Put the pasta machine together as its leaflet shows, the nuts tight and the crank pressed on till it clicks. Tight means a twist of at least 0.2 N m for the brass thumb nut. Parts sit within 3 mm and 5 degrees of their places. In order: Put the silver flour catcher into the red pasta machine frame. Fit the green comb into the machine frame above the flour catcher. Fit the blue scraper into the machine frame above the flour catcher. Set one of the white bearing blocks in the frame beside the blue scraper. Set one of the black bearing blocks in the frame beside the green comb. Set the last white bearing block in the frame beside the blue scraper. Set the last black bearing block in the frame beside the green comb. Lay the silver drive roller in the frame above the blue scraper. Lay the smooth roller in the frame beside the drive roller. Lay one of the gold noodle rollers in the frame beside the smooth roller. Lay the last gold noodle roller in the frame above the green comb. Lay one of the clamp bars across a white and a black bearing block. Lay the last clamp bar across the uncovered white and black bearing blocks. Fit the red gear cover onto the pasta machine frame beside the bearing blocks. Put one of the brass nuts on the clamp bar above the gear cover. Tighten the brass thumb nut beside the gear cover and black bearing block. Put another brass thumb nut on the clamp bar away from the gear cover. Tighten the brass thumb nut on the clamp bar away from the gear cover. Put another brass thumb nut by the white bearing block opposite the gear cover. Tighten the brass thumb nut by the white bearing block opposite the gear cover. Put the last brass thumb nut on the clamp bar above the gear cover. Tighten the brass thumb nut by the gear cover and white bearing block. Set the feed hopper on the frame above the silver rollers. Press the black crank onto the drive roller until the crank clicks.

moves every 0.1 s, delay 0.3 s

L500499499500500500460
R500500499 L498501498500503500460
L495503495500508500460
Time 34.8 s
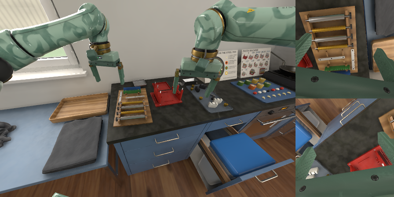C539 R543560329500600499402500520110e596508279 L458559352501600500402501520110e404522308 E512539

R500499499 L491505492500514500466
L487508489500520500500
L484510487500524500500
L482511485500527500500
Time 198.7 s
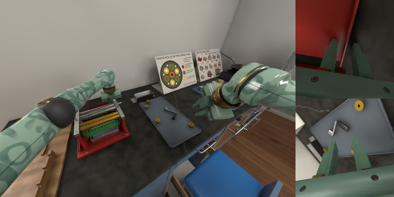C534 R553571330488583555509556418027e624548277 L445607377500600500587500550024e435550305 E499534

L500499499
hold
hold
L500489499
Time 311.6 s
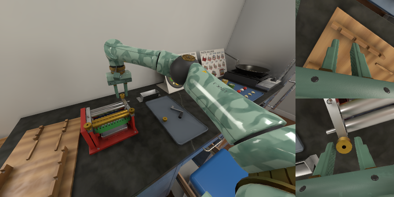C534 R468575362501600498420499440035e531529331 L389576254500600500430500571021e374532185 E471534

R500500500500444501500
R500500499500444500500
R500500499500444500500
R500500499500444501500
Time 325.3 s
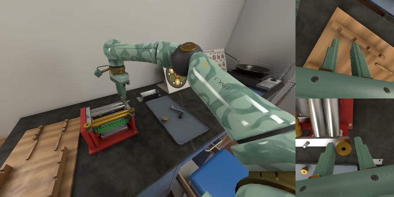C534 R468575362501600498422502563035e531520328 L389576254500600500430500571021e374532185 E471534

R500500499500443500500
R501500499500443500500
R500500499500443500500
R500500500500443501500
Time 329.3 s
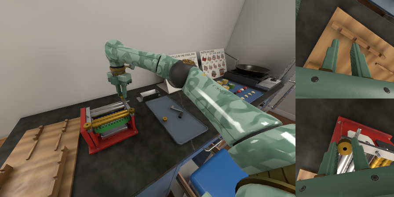C534 R468575362500600498584499445024e532530331 L389576254500600500430500571021e374532185 E471534

R498500500500557499500
R498500501500557499500
R498500501500557500500e497486495 Le500501500
R498500501500556500500
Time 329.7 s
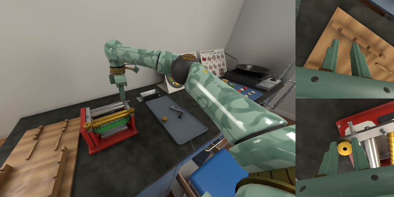C534 R468575362501600498510498400024e532525330 L389576254500600500430500571021e374532185 E471534

R498500501500557500500e497493498
R498500502500557499500e498500498
R498500502500557499500
R498500502501557500500e499498500
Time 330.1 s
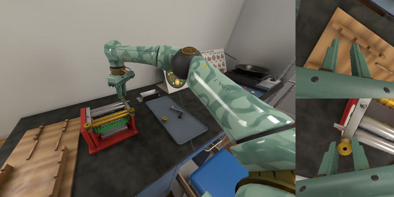C534 R468576362501600498441499419024e531521329 L389576254500600500430500571021e374533185 E471534

R498500502501557500500e502501501
R499500502501557499500e500502501
R499500502501557499500
R499500502501555499500
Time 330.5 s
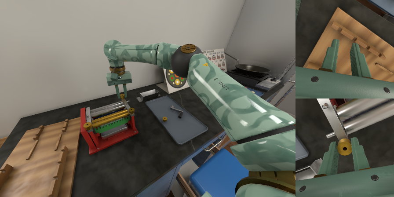C534 R468575362501600497400501499024e531520329 L389576254500600500430500571021e374533185 E471534

R499500502501549499500
R499499502500541499500
R500499502500524499500
R500499502501509500500
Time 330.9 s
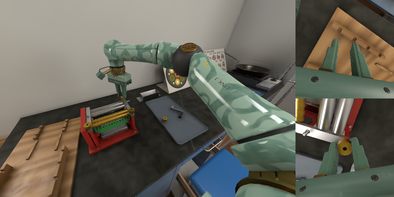C534 R468575362500600498423502564024e531518328 L389576254500600500430500571021e374533185 E471534

hold
hold
R500500500500500500500
hold
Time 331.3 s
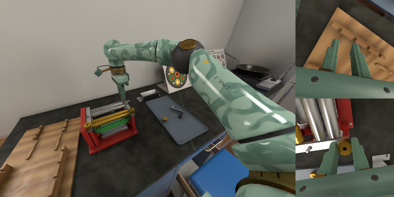C534 R468575362500600498446502584024e531517327 L389576254500600500430500571021e374533185 E471534

hold
hold
R500500500500500500500
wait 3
R500500500500497500515
R500500501501484500511
R500499501501469500500e502512506
R500499500500457500500
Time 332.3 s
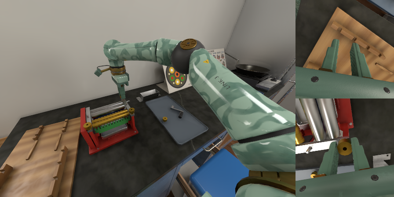C534 R468575362500600498445502584035e530517327 L389576254500600500430500571021e374533185 E471534

R501500500500450500500
R501500500500448501500
R501499500500447501500
R500500500500447500500
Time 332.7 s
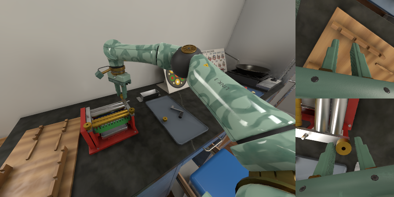C534 R468575362501600498409502541035e531522329 L389576254500600500430500571021e374533185 E471534

R500500499500447500500
R500500499500447500500
R501500500500447501500
R501500500500447501500
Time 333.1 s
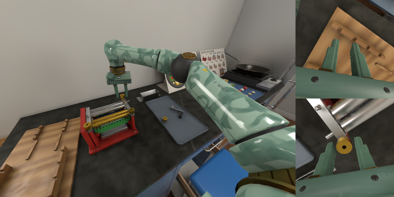C534 R468575362501600498406500465035e532527330 L389576254500600500430500571021e374532185 E471534

R500500499500447501500
R500500499500446500500
R500500499500446500500
R500499499500447501500
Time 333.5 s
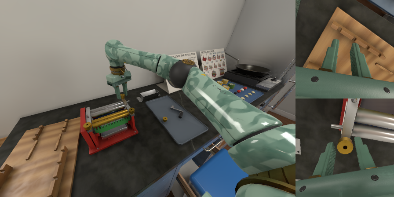C534 R468575362500600498457498410035e532532331 L389576254500600500430500571021e374532185 E471534

R500500499500447501500e499507500
R501500500501447501500
R500499500501447501500
R500500499500447500500
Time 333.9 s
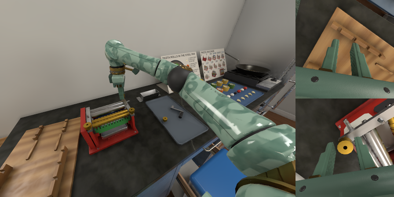C534 R468575362500600498533498406035e531536332 L389576254500600500430500571021e374533185 E471534

R500500499500446500500
R501500499500447501500
R501499500500447501500
R501500500500447501500e498503500
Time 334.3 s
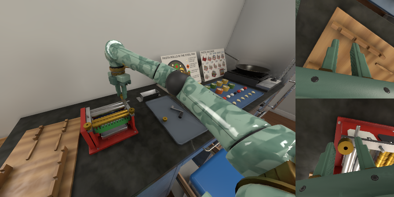C534 R468575362501600498594499466035e529540331 L389576254500600500430500571021e374533185 E471534

R500500500500448501500e500498500
R500499500501453501500
R500499499501464501479e501498501
R500500499500492500500
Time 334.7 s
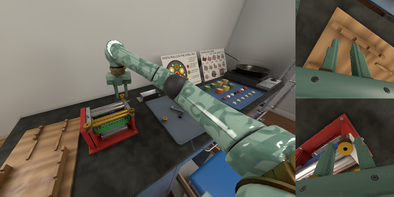C534 R468575362501600498592500540035e528542331 L389576254500600500430500571021e374533185 E471534

R501499500500521499500
R500499500500542500500
R500499499500551500500
R500499499500553499500
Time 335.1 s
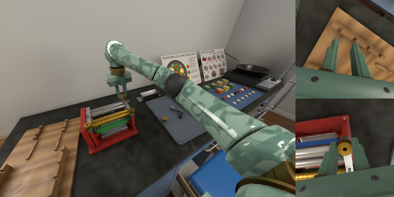C534 R468575362501600498589500546024e529541331 L389576254500600500430500571021e374533185 E471534

R500499499500553499500
R499499499500554499500
R499499500500554499500
R499499500500553499500
